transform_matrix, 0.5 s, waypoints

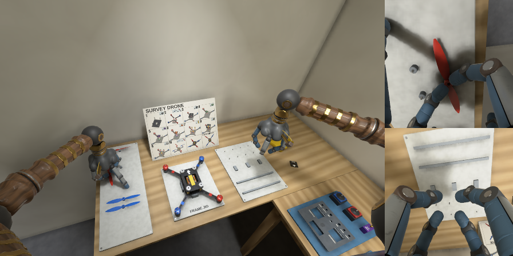R 552 -399 190, 0 0 -100, 80 61 0, 38, tips 0 -29 179, 29 0 179, 0 29 179, -29 1 179. L 748 353 12, 0 0 -100, -62 79 0, 10, tips 0 15 163, 125 0 172, 0 -15 162, -132 0 169. Base. Camera 116 170 852, 68 -28 -68, -33 -94 6
right matrix: -0.605 0.796 0.003 0.552 0.796 0.605 -0.002 -0.399 -0.003 0.001 -1.000 0.190; gripper: 0.038; thumb: 0.000 -0.029 0.179; index: 0.029 0.000 0.179; middle: 0.000 0.029 0.179; ring: -0.029 0.001 0.179
left matrix: -0.786 -0.618 0.000 0.748 -0.618 0.786 0.001 0.353 -0.001 0.001 -1.000 0.012; gripper: 0.010; thumb: 0.000 0.015 0.163; index: 0.125 0.000 0.172; middle: 0.000 -0.015 0.162; ring: -0.132 0.000 0.169
base: 0.000 0.000 0.000

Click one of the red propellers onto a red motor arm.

right matrix: -0.616 0.788 0.001 0.552 0.788 0.616 -0.001 -0.399 -0.001 0.000 -1.000 0.190; gripper: 0.039; middle: -0.001 0.030 0.179; ring: -0.029 0.000 0.179
left matrix: -0.786 -0.618 0.000 0.736 -0.618 0.786 0.001 0.347 0.000 0.001 -1.000 0.021; gripper: 0.000; thumb: 0.000 0.012 0.161; index: 0.121 0.000 0.175; middle: 0.000 -0.010 0.160; ring: -0.126 0.000 0.172
base: 0.000 0.000 0.001
